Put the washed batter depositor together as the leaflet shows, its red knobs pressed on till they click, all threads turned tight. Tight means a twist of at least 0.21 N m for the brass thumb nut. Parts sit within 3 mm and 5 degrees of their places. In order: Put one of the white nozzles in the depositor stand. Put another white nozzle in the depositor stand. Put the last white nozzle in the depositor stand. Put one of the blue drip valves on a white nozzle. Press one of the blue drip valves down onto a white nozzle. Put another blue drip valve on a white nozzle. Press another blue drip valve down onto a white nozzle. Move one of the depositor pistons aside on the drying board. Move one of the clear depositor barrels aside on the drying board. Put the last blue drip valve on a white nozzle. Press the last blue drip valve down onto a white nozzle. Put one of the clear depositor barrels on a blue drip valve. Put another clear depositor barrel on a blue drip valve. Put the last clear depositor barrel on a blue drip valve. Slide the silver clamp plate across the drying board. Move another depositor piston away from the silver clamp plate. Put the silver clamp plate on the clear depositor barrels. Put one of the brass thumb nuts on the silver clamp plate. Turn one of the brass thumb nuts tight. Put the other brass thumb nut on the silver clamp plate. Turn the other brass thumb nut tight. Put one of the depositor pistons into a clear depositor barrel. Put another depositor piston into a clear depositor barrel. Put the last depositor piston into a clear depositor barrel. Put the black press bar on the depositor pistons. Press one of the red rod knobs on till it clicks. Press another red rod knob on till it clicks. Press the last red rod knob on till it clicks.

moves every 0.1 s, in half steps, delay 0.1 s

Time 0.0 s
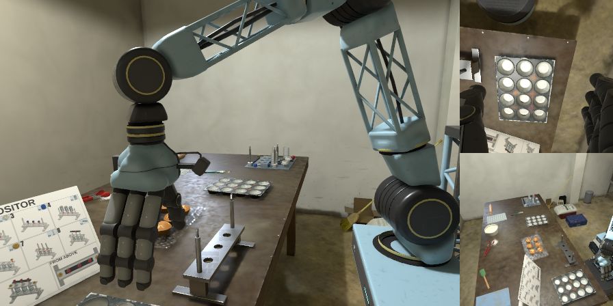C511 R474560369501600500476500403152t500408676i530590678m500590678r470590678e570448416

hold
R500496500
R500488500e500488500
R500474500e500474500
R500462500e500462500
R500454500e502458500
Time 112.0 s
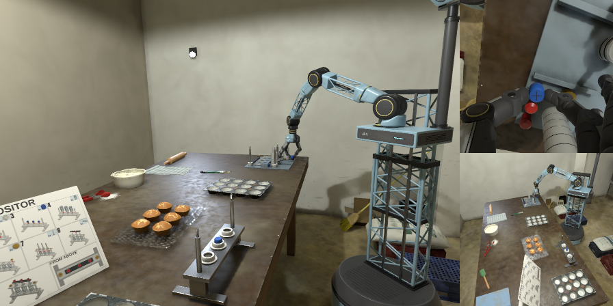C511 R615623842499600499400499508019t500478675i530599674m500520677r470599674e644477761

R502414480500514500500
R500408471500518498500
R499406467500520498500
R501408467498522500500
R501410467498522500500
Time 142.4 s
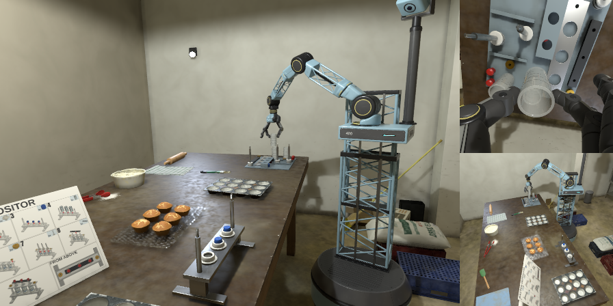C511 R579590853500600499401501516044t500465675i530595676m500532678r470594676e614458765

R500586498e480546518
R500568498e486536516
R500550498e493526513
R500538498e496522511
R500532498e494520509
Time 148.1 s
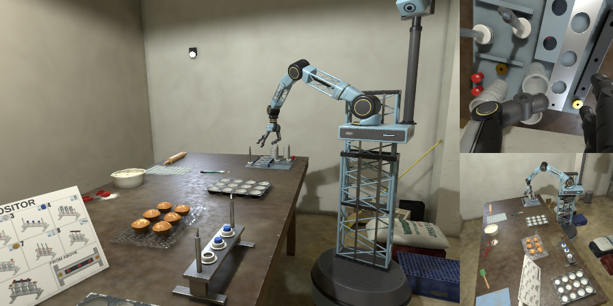C511 R579604853500600499401500516092t500510654i530587681m500625656r470583682e612463768

Rt500517479i500472506r500472504
Ri500472504r500472502
Ri500472502r500472500
Ri500472500r500472498
Rt500501499i500472498r500473496
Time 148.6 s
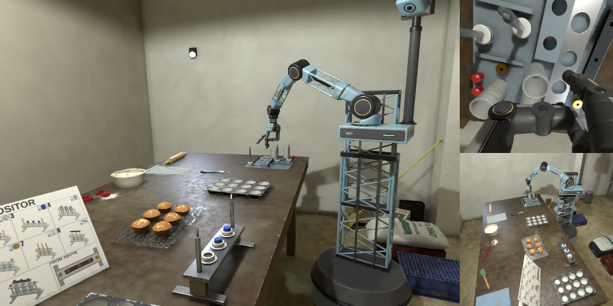C511 R579604853500600499401500516072t500531630i530546688m500626655r470539687e612463768

R500500498500498500500t500501501i500473496r500473494
R497500497500492498500t500501503i500473493r500474492
R493498494503486497500t500499500i500474492r500475490
R488498489503478495500i500477490r500478489
R483496486506472491500t500499495i500483491r500484490
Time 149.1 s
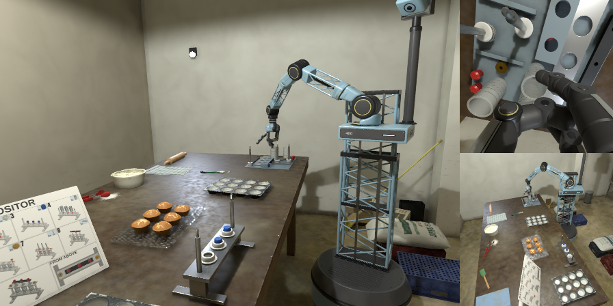C511 R578604852502600500400502509072t500531629i530503680m500626655r470498676e611463767

R479496483506466489500i500489492r500489491
R476496479509460488500i500492493r500493492
R476496479509456488500i500494493r500494493
R476494479509456486500i500494493r500495493
R476494479509456486500t500500501i500495493r500496492
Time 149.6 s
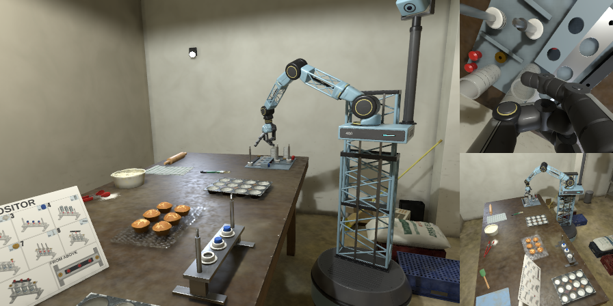C511 R572602847511599510406514470072t500531625i530485666m500626655r470481661e605462758

R474496478509456486500i500495493r500497493
R474496478509458488500t500500502i500496493r500497493
R476496479509458488500t500501502i500496492r500497492
R478496479509456488500t500501502i500497492r500497492e479494457
R476496477511456488500i500497492r500498492e481492455
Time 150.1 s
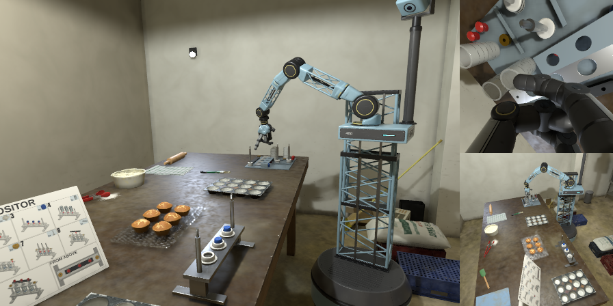C511 R565601842516596524427527437071t500532628i530478654m500626655r470476648e600461748

R476494477512456490500i500497492r500498492e485488456
R478494479514456493500t500500501i500498492r500499492
R478496479513456495500t500499498i500498492r500499492
R478498477513458497500t500499497i500498492r500499492
R480496479515458497500t500499498i500499492r500500492
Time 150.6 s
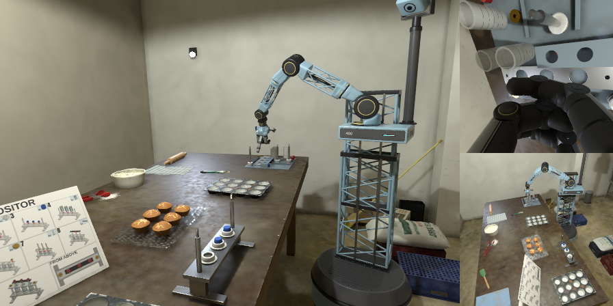C511 R559601837510592538456538419071t500532627i530475642m500626655r470474636e598458740

R480494479516456499500t500500499i500499492r500500492
R478496477516456501500t500500498i500500492r500500492
R478496477516456501500i500500492r500501492
R480496479516456501500t500499500i500500492r500501492
R482496480516456501500t500500502i500501492
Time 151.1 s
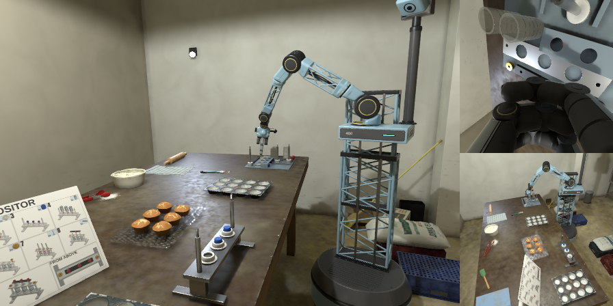C511 R553599832492585551491551414072t500531624i530474629m500626655r470474623e597453730

R480496479516456501500t500500502i500501492
R482496480516456503500t500500499i500501494
R480498479516458503500
R483498484514460501500t500500499
R484504486512468501500t500500502e488512487
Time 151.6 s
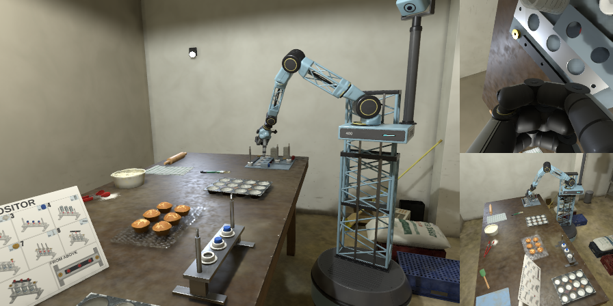C511 R547598826469578555523562425072t500531624i530475619m500626655r470475619e594453721

R490512490510476502500t500500502e487518493
R493522494506486501500t500500499e483524494
R498526498502494500500t500500498e484526499
R500516500t500500499e490516500
R502506500t500500502e496506501
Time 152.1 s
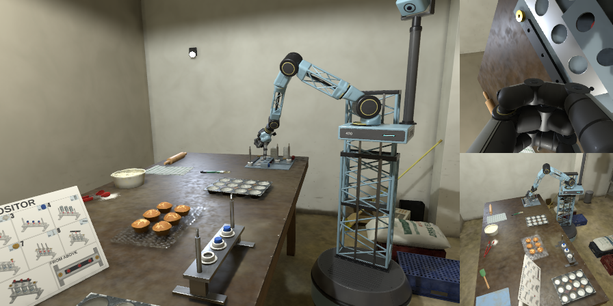C511 R545603825460574554534566433072t500531624i530475619m500626655r470475619e591458719

Rt500500502e500502502
Rt500500499
R500502500t500500498
R502514502t500500499
R503530503t500500502
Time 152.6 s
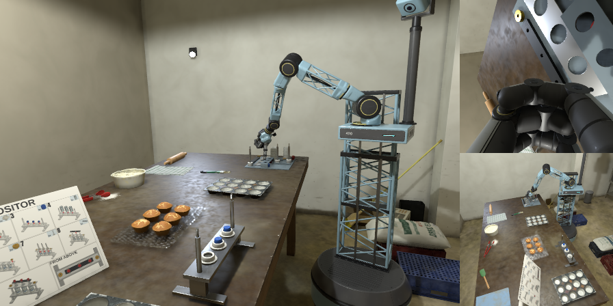C511 R545603825460574554533566433072t500531624i530475619m500626655r470475619e590459719

R503534503t500500502
R502528500t500500499
R502520498t500500498
R500518500t500500499
R500518500t500500502
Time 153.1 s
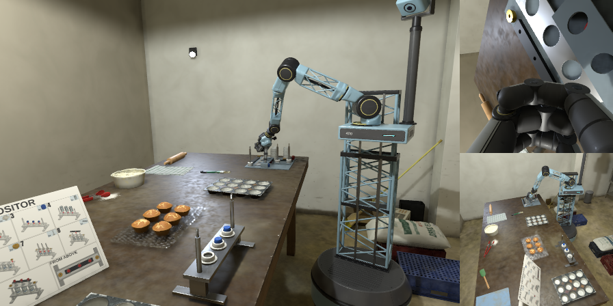C511 R546611825460574554533566433072t500531624i530475619m500626655r470475619e586467720

R502518498t500500502
R502514498t500500499
R500514498498500498500t500499498
R498516500493500492500t500500499
R497516503490500488500t500500502
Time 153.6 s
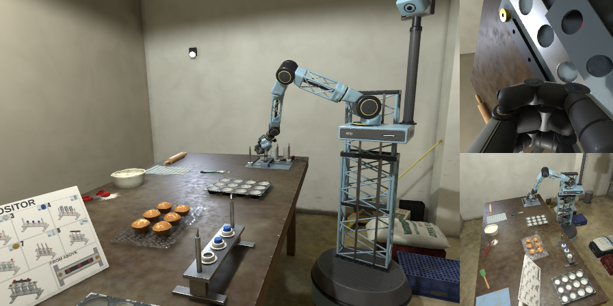C511 R546615825461575553534565432072t500531624i530475619m500626655r470475619e585469720

R497514505489500485500t500500502
R495516505487500483500t500500499
R493516505485500483500t500500498
R495518505485500483500t500500499
R495516505487500483500t500500502
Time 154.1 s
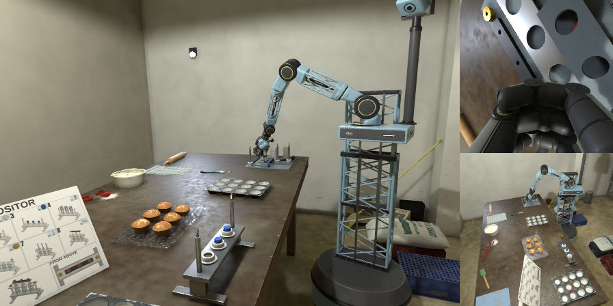C511 R545620826473585544543552426072t500531624i530475619m500626655r470475619e592465735

R493516503487498483500t500500502
R495518503485498483500t500500499
R497520505485500483500t500500498
R497520503487500485500t500500499
R496520499487500485500t500500502
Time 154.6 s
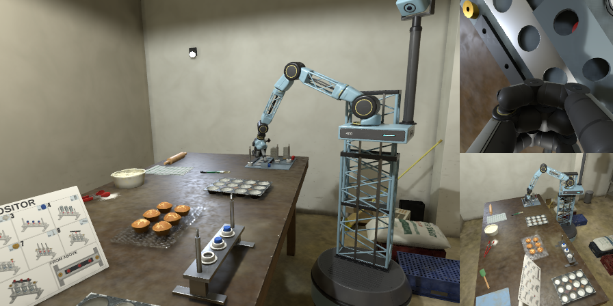C511 R544626826487593534550536421072t500531624i530475619m500626655r470475619e603466758

R500522500485500483500t500500502
R502522502487500485500t500500499
R500518500488500487500t500499499
R500512498492500490500t500499500
R500508498t500500502m500499501
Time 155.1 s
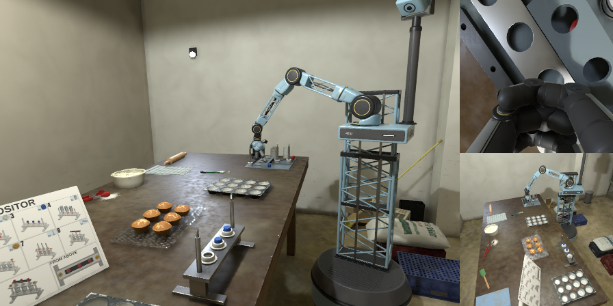C511 R543631826500597523554520418072t500531625i530475619m500625656r470475619e608474771

R500504500498500498500t500501501m500499501
Rt500500499m500497504
Rm500495505
R500498500t500500499m500501500
R495486505t500500501m500503497
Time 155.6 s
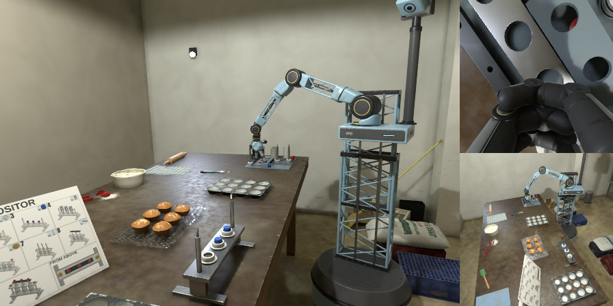C511 R543631826502598522554517418070t500531624i530475619m500624658r470475619e608476772

R490476508502500502500m500505495
R486468509503500503500t500500499m500505494
R486468509503500503500
R485468511502500502500t500500499m500505495
R487468512502500502500t500500502m500503497
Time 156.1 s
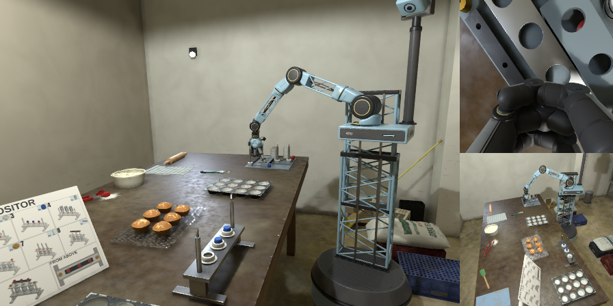C511 R540625828500597524554520418072t500531624i530475619m500626656r470475619e609473771

R490462508502500502500t500500502m500501499
R491456502503500505500t500500499m500499501
R495446503503500505500t500500498
R500440502503500505500t500500499
R502436500t500500502
